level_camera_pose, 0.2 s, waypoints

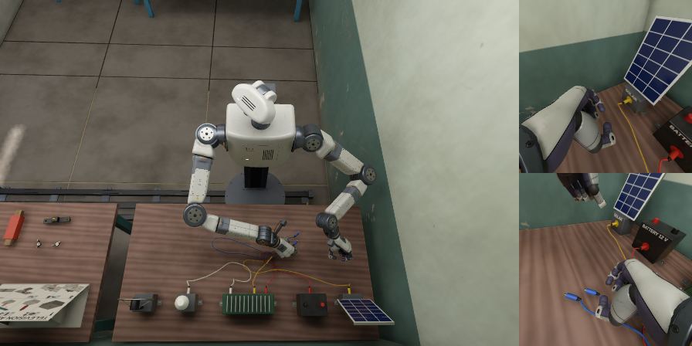R 211 1471 271, 34 89 31, 67 0 -75, 12, tips 17 28 106, 18 66 107, 6 44 74, -10 40 66, -21 39 60. L 411 1371 183, -11 82 -56, -98 0 19, 11, tips 17 -28 106, 18 -66 108, 7 -43 74, -10 -40 66, -22 -39 59. Base. Camera 1518, 3 91 41, 100 -4 0
R553868318534589531567500425012t500500500i500500500m500500500r500500500l500500500 L603843296489582444402500519011t500500500i500500500m500500500r500500500l500500500 B500500500

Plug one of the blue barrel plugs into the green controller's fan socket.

R554869318533589531568500426012m500500499r500500499l501500500 L603843296489582444402500519012
